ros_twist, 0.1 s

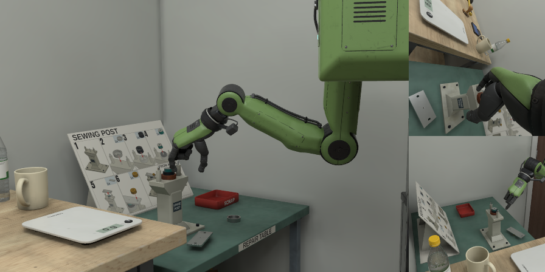R 456 -258 982, 12 -39 -91, 97 24 3, 36, tips 15 12 125, 15 82 125, 7 44 74, -10 40 66. Base. Camera 161 1093 1265, 18 -97 -14, -98 -18 -2

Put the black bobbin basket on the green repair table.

twist: {linear: {x: 0.158, y: -0.109, z: 0.053}, angular: {x: -0.49, y: -0.12, z: 0.26}}
gripper: {position: 0.031}
thumb: {thumb_x: 0.000, thumb_y: 0.000, thumb_z: 0.000}
index: {index_x: 0.000, index_y: 0.000, index_z: 0.000}
middle: {middle_x: 0.000, middle_y: 0.000, middle_z: 0.000}
ring: {ring_x: 0.000, ring_y: -0.013, ring_z: 0.000}
cmd_vel: {linear: {x: 0.000, y: 0.000}, angular: {z: 0.00}}
